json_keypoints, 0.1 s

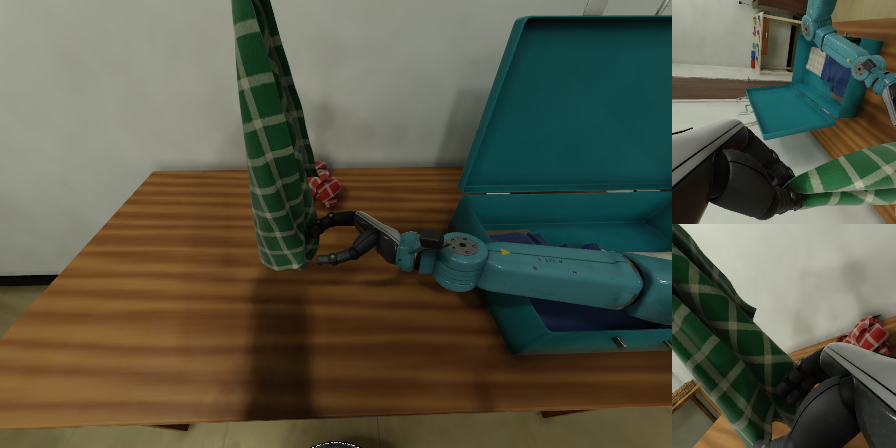R 471 28 155, -23 95 -21, 97 24 0, 50, tips 15 14 124, 21 79 125, 4 79 126. L 498 77 512, 67 2 -74, -2 100 0, 0, tips 14 -40 125, 21 -51 126, 4 -50 125. Base. Head 0 46. Camera 204 0 478, 70 0 -72, 0 -100 0
{"right": {"points": [498.3, -86.4, 180.2, 436.7, 19.4, 155.4, 504.5, 35.9, 155.6], "thumb": [15.2, 14.4, 124.3], "index": [21.4, 79.0, 125.3], "middle": [3.7, 79.4, 125.6]}, "left": {"points": [418.0, 74.8, 601.0, 497.9, 86.7, 511.7, 498.4, 66.7, 511.8], "thumb": [13.6, -39.8, 125.0], "index": [20.8, -50.7, 125.7], "middle": [4.3, -49.6, 125.5]}, "base": [0.0, 0.0, 0.000], "head": [0.000, 0.797]}

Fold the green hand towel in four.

{"right": {"points": [498.3, -86.2, 179.7, 436.5, 19.6, 155.0, 504.6, 36.2, 155.1], "thumb": [15.3, 14.2, 124.3]}, "left": {"points": [418.1, 74.9, 600.9, 498.0, 86.9, 511.6, 498.5, 66.6, 511.6], "thumb": [15.7, -52.5, 120.9], "index": [20.7, -42.2, 121.9], "middle": [4.6, -45.2, 123.3]}, "head": [0.000, 0.796]}
